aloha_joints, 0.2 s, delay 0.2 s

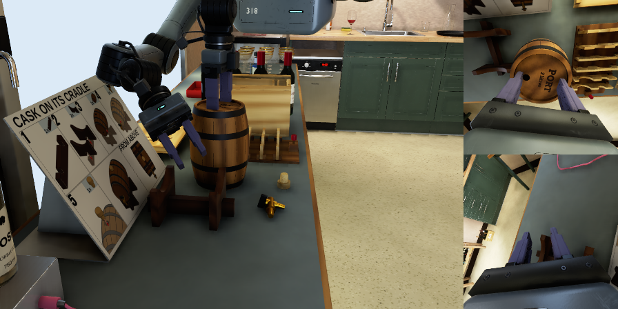R joints 50 7 -17 52 -64 -29 -127, 704 -26 158, 38 68 -63, 57 -71 -42, 40. L joints 111 -2 -116 87 -65 22 -95, 471 -46 210, 0 0 -100, -100 6 0, 70. Torso joints 492. Base. Camera 1430 290 464, -89 -28 -36, -30 95 0
[1.934, -0.034, -2.021, 1.513, -1.130, 0.384, -1.651, 0.74, 0.867, 0.117, -0.305, 0.908, -1.117, -0.501, -2.216, 0.42, 0.492, 0.000, 0.000, 0.000]

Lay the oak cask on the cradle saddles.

[1.921, -0.029, -2.024, 1.516, -1.118, 0.372, -1.649, 0.95, 0.866, 0.118, -0.305, 0.910, -1.118, -0.501, -2.215, 0.42, 0.492, 0.000, 0.000, 0.000]
